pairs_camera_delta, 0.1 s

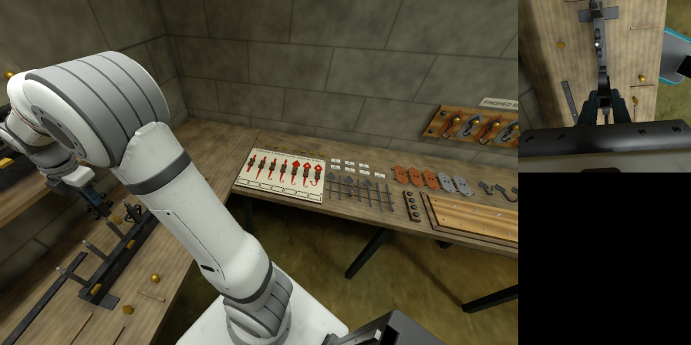R -472 77 581, 0 71 71, 96 20 -20, 19. Base. Camera 774, 0 -72 -70

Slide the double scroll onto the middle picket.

position x=-8 y=+5 z=+1 rotation rx=-0.5 ry=+0.0 rz=+0.0 grip=-19 | base forward=+0 left=+0 turn_left=+0.0
